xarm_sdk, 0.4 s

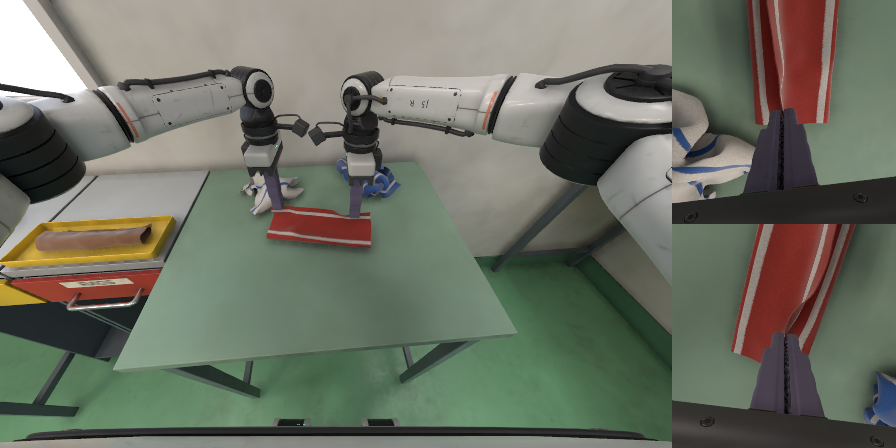R 543 -47 920, -8 0 -100, 100 1 -8, 2. L 570 148 921, -9 0 -100, -100 -1 9, 2. Base. Head 0 48. Camera 149 0 1313, 67 0 -74, 0 -100 0
right.set_servo_cartesian([542.8, -46.9, 920.1, -175.2, -0.1, 90.7])
right.set_gripper_position(13)
left.set_servo_cartesian([569.9, 148.3, 921.3, 174.9, -0.2, -89.5])
left.set_gripper_position(13)
base.move(0.0, 0.0, 0.0)
head.move(0.0, 48.1)

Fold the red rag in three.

right.set_servo_cartesian([549.0, -47.0, 916.1, -174.2, -0.1, 88.7])
right.set_gripper_position(0)
left.set_servo_cartesian([575.3, 148.5, 916.1, 174.5, -0.2, -91.4])
left.set_gripper_position(2)
